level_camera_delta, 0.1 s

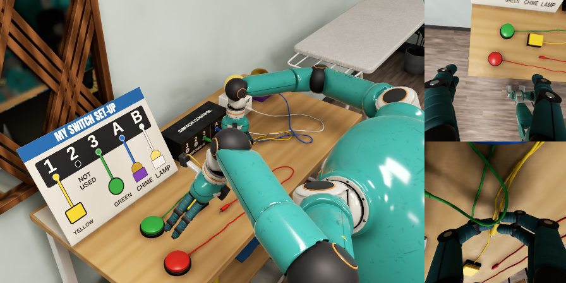R 66 913 1164, -2 99 -11, 99 0 -11, 4, tips 0 -10 130, 12 13 129, -12 9 131. L -45 701 693, -32 92 23, 60 1 80, 126, tips 0 75 145, 12 -74 147, -12 -74 147. Base. Camera 1725, -1 60 80, 100 1 0

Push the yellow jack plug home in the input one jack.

R497498500500504500496t500515490i500491495m500485492 L500500500 B500500500
